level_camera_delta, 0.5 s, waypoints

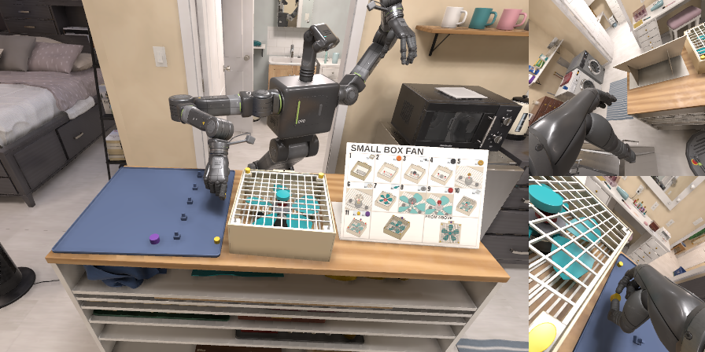R -120 572 749, 0 100 0, -1 0 -100, 5, tips 18 32 107, 18 59 108, 7 44 64, -10 42 57, -22 42 52. L 505 198 1161, 0 100 0, -39 0 92, 96, tips 15 12 123, 21 -106 124, 4 -106 125, -13 -107 122, -28 -104 102. Base. Camera 640, 2 55 84, 100 -3 0

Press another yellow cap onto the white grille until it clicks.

R536412390499500500495t500503498i501495498m500500501r499501500l500500501 L500500499500500500500 B500500500
